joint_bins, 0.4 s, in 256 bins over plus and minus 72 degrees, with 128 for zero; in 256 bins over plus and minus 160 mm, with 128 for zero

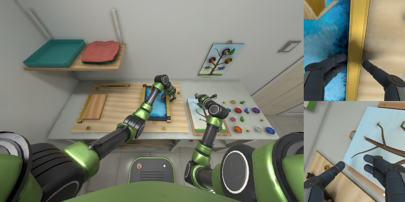R joints 25 -4 126 39 -64 119, 549 -360 899, 55 -16 -82, -76 -51 -41, 39, tips 0 -28 146, 12 28 147, -12 27 147. L joints -29 37 69 36 -87 119, 599 -136 839, 0 0 -100, -6 -100 0, 33, tips 0 25 145, 12 -25 146, -12 -24 146. Torso joints 543. Base. Head 0 55. Camera 106 -2 1538, 57 0 -82, 0 -100 0

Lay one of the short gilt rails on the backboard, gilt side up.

128 128 128 128 128 128 79 128 128 128 128 128 128 128 128 128 128 128 129 128 127 128 76 128 129 128 128 127 128 128 127 128 128 128 128 128 128 128
